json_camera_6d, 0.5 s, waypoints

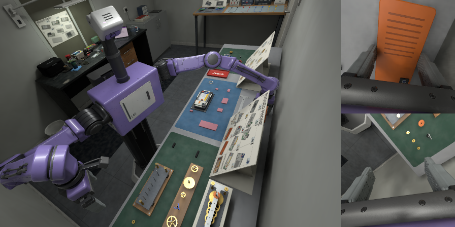R -244 258 515, 14 69 71, 55 54 -64, 94. L 567 -15 1010, 14 69 71, 87 25 -42, 77. Base. Camera 801, -14 -69 -71
{"right": {"position": [-0.244, 0.258, 0.515], "rotation": [0.823, -0.479, 0.304, 0.549, 0.539, -0.638], "gripper": 0.094}, "left": {"position": [0.567, -0.015, 1.010], "rotation": [0.465, -0.680, 0.567, 0.874, 0.251, -0.417], "gripper": 0.077}, "base": [0.000, 0.000, 0.000]}

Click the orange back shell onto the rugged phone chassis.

{"right": {"position": [-0.244, 0.258, 0.515], "rotation": [0.823, -0.479, 0.304, 0.549, 0.539, -0.638], "gripper": 0.094}, "left": {"position": [0.524, -0.065, 0.987], "rotation": [0.465, -0.680, 0.566, 0.874, 0.251, -0.416], "gripper": 0.069}, "base": [0.000, 0.000, 0.000]}
